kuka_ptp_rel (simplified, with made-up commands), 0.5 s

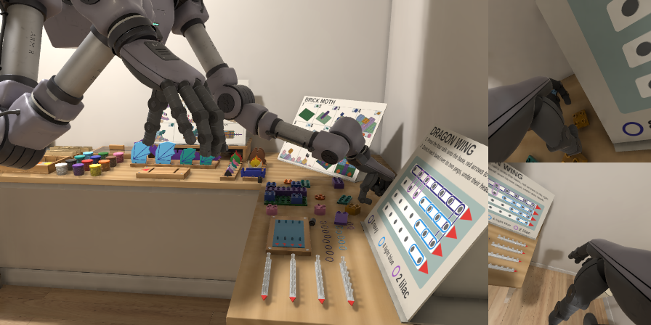R joints 7 24 133 21 -101 16, 450 -330 307, 0 0 -100, 100 0 0, 96, tips 15 -12 123, 26 105 124, 5 106 125, -16 106 122, -40 102 103. L joints 27 -2 48 -32 -51 55, 614 312 33, -1 0 -100, -77 -63 1, 24, tips 16 -20 108, 23 -74 110, 5 -44 74, -11 -40 66, -27 -38 60. Torso joints 633. Base. Camera 785 -767 414, -46 85 -25, 88 48 -1

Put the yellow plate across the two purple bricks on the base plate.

L: PTP_REL {A1 0.96, A2 0.17, A3 -4.56, A4 -1.48, A5 3.07, A6 2.47}
L: GRIP(23.9)
